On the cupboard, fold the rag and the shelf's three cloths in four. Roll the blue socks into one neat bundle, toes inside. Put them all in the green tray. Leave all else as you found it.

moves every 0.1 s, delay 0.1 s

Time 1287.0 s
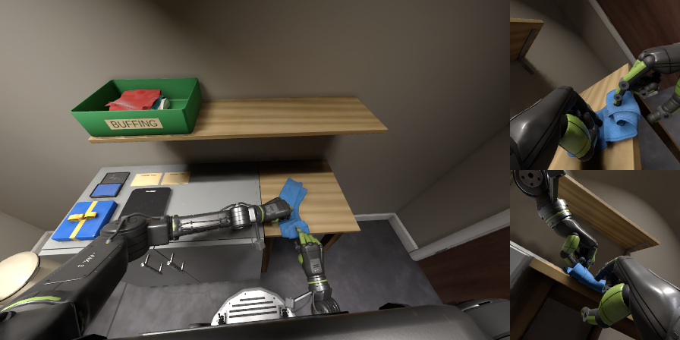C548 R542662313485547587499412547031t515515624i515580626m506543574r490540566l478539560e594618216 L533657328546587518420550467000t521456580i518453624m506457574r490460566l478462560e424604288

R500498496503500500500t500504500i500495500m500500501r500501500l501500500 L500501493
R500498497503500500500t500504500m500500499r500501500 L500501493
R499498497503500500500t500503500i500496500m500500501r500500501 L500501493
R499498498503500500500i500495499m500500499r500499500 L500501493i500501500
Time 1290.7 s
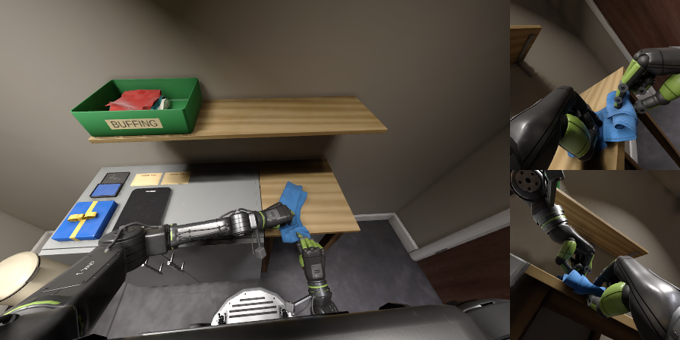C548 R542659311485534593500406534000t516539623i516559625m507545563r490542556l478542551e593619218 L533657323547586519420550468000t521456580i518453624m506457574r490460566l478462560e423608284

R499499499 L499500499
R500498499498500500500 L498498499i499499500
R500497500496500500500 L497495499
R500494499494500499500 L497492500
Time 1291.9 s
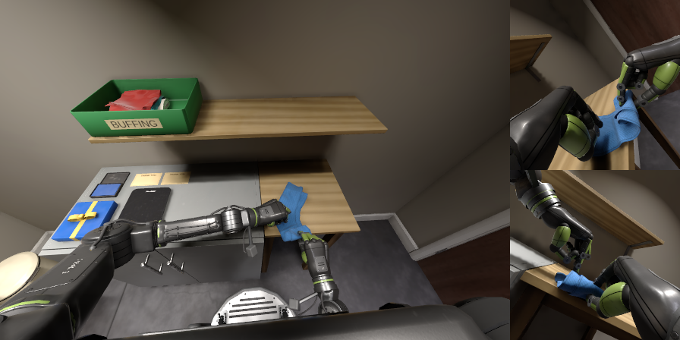C548 R543654310486559580499420559000t516538623i516557625m507545562r490543556l478542551e597612208 L528650322551584519422555470000t521457580i518455623m506457574r490460566l478462560e416604284

R500494501489500501500 L485493497502502494500
R501494501488500501500 L485494498503503493500
R501495501487500500500 L486495498502503493500
R500494502488500501500e494500494 L488495497502502494500
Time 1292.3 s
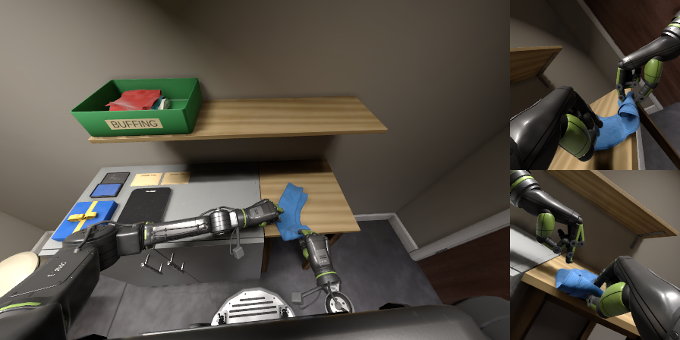C548 R543653310485573567500432573000t516538623i516557625m507545562r490543556l478542551e593611202 L522647321560578520427563475000t521457580i518455623m506457574r490460566l478462560e409602282

R500493502488500501500e516498512 L491496497502501496500
R501495502486500501500 L495498498501501497500
R501497502485500501500 L498499499
R501498502485500501500 L499499499
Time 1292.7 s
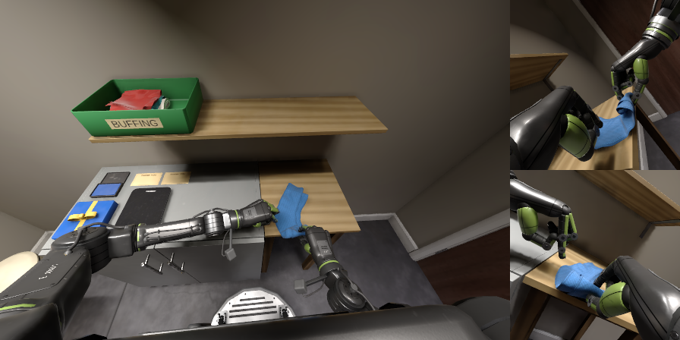C548 R543651311483584551501448585000t516538623i516557625m507545562r490543556l478542551e598610206 L519645320565573521430568478000t521457580i518455623m506457574r490460566l478462560e406601281

R500498501485499501500 L500499498
R500497501485499501500
R500497501485500501500 L500499498
R500498501485500502500 L500499497
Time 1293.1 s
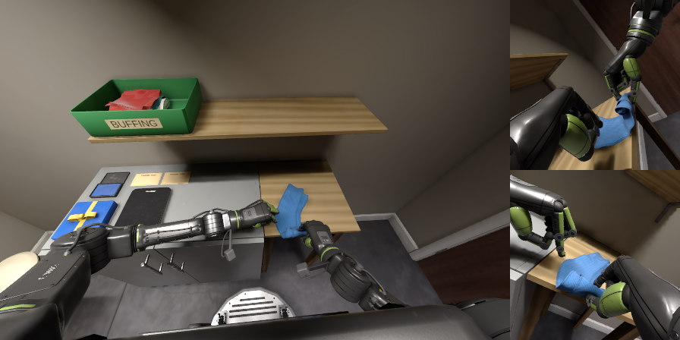C548 R543651311482593531501469595000t516538623i516557625m507545562r490543556l478542551e609607220 L519645320565574521430568478000t521457580i518455623m506457574r490460566l478462560e405601280

R500499501486499502500 L500499497
R500498502487499501500 L500499497
R500498502486499501500 L500499497
R501499502486499501500 L500499497
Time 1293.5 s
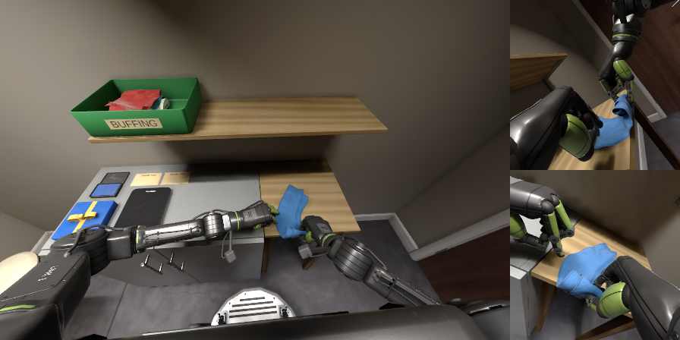C548 R543651311480597513501487599000t516538623i516557625m507545562r490543556l478542551e613606232 L519645319565574521430568478000t521457580i518456623m506457574r490460566l478462560e405601280

R501500502486499501500 L501499497
R500500502486499501500
R500500503485499501500 L501499497
R500500503484498501500 L501499497
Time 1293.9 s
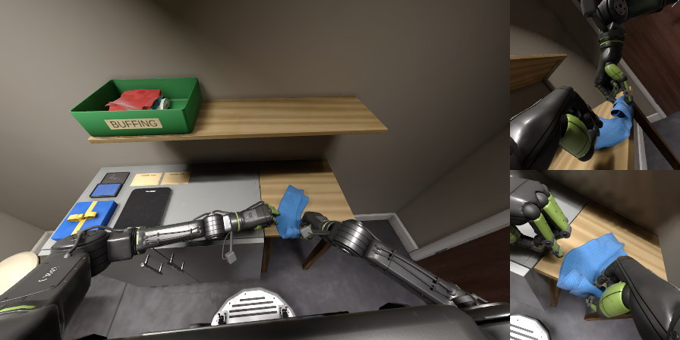C548 R544651311478597489499511599000t516537623i516557625m507545562r490543556l478542551e615605242 L519645318564574521430568478000t521457580i518456623m506457574r490460566l478462560e405602279

R500500503484498502500 L501499497
R500501504485498502500 L500499497
R500501504485498502500 L501499497
R500501504484498502500 L502499497
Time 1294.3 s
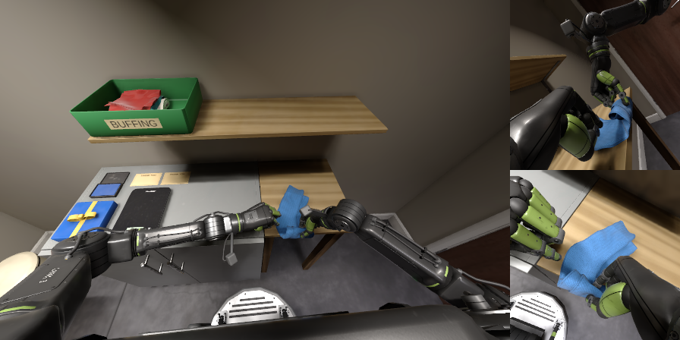C548 R544652312476591466496534594000t516537623i516556625m507545562r490543556l478542551e614605252 L520645317565574521430568478000t521457580i518456623m506457574r490460566l478462560e406603278

R500501504484498502500 L503499497
R500501503485497502500 L504499498
R500502503486497501500 L505500497
R500502503487498501500 L506500497
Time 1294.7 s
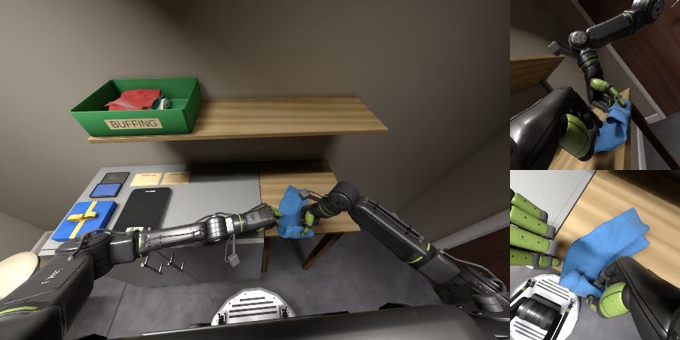C548 R544652313474580446491554584000t516537623i516556625m507545562r490543556l478542551e610606261 L522645316565574521430568478000t521457580i518456623m506457574r490460566l478462560e407604278

R500501503488498501500e493498518 L506500497
R500501503489498501500 L506500497
R500501503490499501500 L507500497
R500501502491499501500 L506500498
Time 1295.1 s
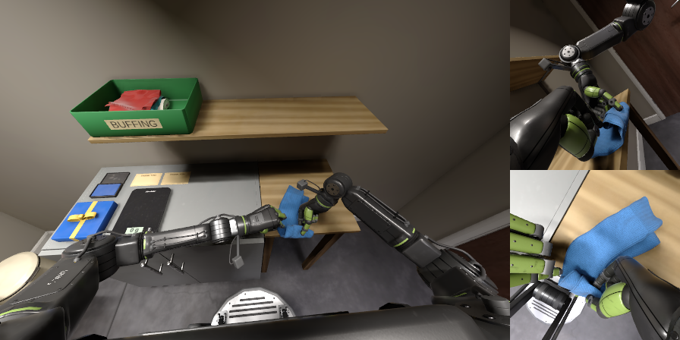C548 R544653314475566430487570571000t516537623i516556625m507545562r490543556l478542551e606606269 L525646315565574520430568478000t521457580i518456623m506457574r490460566l478462560e409606277

R500501501492498501500 L505499498
R499501500494499501500 L505499497
R499500500496499500500 L503500498
R499499500497499500500 L502500499
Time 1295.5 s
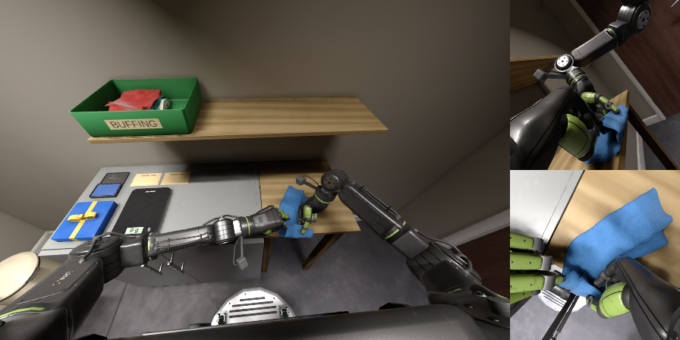C548 R544653315475558422485577562000t516537623i516556625m507545562r490543556l478542551e603607273 L528646314565574520430568478000t521457580i518456623m506457574r490460566l478462560e411608277

hold
hold
R500499499
L500499498
L503498498
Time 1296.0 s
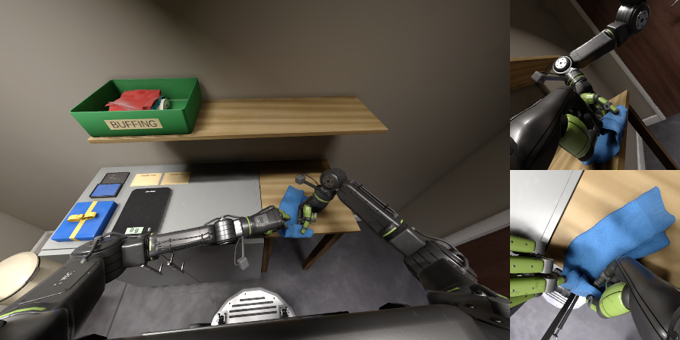C548 R544653315476556421484578560000t516537623i516556625m507545562r490543556l478542551e602607274 L528647315564574521430568478000t521457580i518456623m506457574r490460566l478462560e412608277

L506498498
L509498498
L511498498500500499500
L510498498
